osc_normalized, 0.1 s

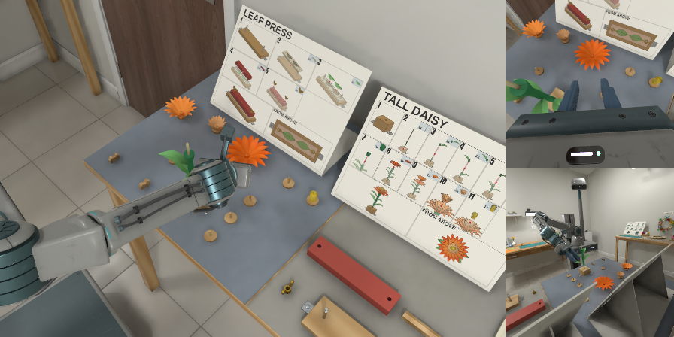R 585 -253 958, 56 47 -68, 65 -76 0, 36. Camera 174 -798 1793, 41 47 -78, 76 -65 0

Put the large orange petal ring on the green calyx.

[0.082, -0.007, -0.080, -0.005, 0.016, 0.092, 0.35]
